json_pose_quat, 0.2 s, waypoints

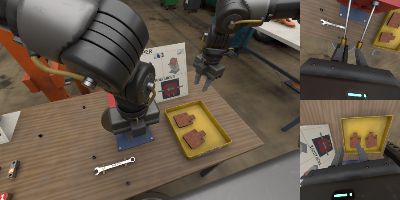R 481 -360 213, 0 0 -100, -98 -20 0, 40. L 313 -42 251, 0 0 -100, 2 -100 0, 34. Base. Camera 125 -23 616, 63 -19 -75, -29 -96 0
{"right": {"position": [0.481, -0.360, 0.213], "rotation": [0.000, -0.776, 0.631, -0.001], "gripper": 0.040}, "left": {"position": [0.313, -0.042, 0.251], "rotation": [0.001, -1.000, -0.011, 0.000], "gripper": 0.034}, "base": [0.000, 0.000, 0.000]}

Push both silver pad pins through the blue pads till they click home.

{"right": {"position": [0.480, -0.359, 0.213], "rotation": [0.001, -0.776, 0.631, 0.001]}, "left": {"position": [0.347, -0.040, 0.255], "rotation": [0.000, -1.000, -0.015, -0.021]}}
